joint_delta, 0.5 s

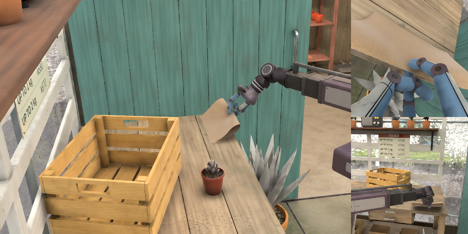R joints -5 62 71 41 -68 24, 698 210 70, 31 64 -70, 90 -44 0, 14, tips 0 28 101, 9 1 145, -7 2 145. Torso joints 563. Camera -646 1299 844, 78 -46 -41, -53 -84 -6

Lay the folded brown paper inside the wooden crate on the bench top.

R503499499511503494486i492499497m506499497 T558
